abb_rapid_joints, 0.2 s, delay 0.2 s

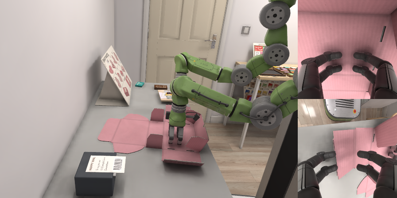R joints 19 -17 48 71 149 138 25, 435 -230 39, 1 37 -93, 2 93 37, 46, tips 18 -33 131, 18 30 130, -18 30 130, -18 -32 131. L joints -22 4 19 79 135 127 66, 468 39 0, 1 -1 -100, 2 100 -1, 24, tips 18 20 130, 18 -20 131, -18 -20 131, -18 21 131. Torso joints 742. Base. Camera 563 852 543, 3 -92 -40, -100 -6 6
T_ROB_R: MoveAbsJ [19.3,-16.6,48.1,70.7,149.3,138.2,25.3], vmax, fine, tool0;
T_ROB_R: g_MoveTo 46.4;
T_ROB_R: Set_thumb [18.3,-32.8,131.3];
T_ROB_R: Set_index [18.4,29.6,130.1];
T_ROB_R: Set_middle [-18.4,29.7,130.2];
T_ROB_R: Set_ring [-18.4,-32.0,130.8];
T_ROB_L: MoveAbsJ [-21.9,3.9,19.5,79.0,135.1,127.0,65.5], vmax, fine, tool0;
T_ROB_L: g_MoveTo 24.0;
T_ROB_L: Set_thumb [18.4,20.4,130.5];
T_ROB_L: Set_index [18.4,-19.6,130.6];
T_ROB_L: Set_middle [-18.4,-20.0,130.9];
T_ROB_L: Set_ring [-18.4,20.6,130.9];
Set_torso [742.3];
Set_base [0.0,0.0,0.0];

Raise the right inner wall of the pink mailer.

T_ROB_R: MoveAbsJ [16.9,-17.8,50.5,72.1,148.8,142.6,26.3], vmax, fine, tool0;
T_ROB_R: g_MoveTo 38.8;
T_ROB_R: Set_thumb [18.3,-25.9,129.3];
T_ROB_R: Set_index [18.4,29.7,130.1];
T_ROB_R: Set_middle [-18.4,29.9,130.2];
T_ROB_R: Set_ring [-18.4,-26.5,130.6];
T_ROB_L: MoveAbsJ [-21.9,4.2,17.9,78.0,136.6,124.4,67.0], vmax, fine, tool0;
T_ROB_L: g_MoveTo 39.5;
T_ROB_L: Set_thumb [18.4,22.8,132.8];
T_ROB_L: Set_index [18.4,-32.1,138.3];
T_ROB_L: Set_middle [-18.4,-22.2,132.6];
T_ROB_L: Set_ring [-18.4,23.7,134.0];
Set_torso [741.0];
Set_base [0.1,0.1,0.0];
